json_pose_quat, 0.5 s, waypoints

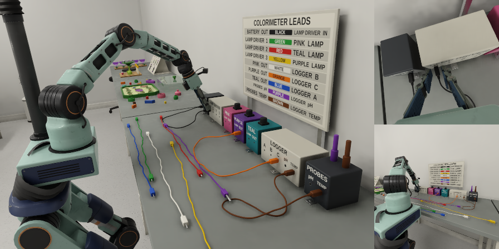R 650 399 850, 42 -1 -91, -3 -100 0, 30. Base. Camera 161 -967 1266, 25 91 -33, 95 -29 -7
{"arm": {"position": [0.650, 0.399, 0.850], "rotation": [0.004, 0.977, -0.012, 0.215], "gripper": 0.030}, "base": [0.000, 0.000, 0.000]}

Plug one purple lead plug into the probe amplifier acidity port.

{"arm": {"position": [0.617, 0.356, 0.890], "rotation": [0.013, 0.975, -0.058, 0.216]}}
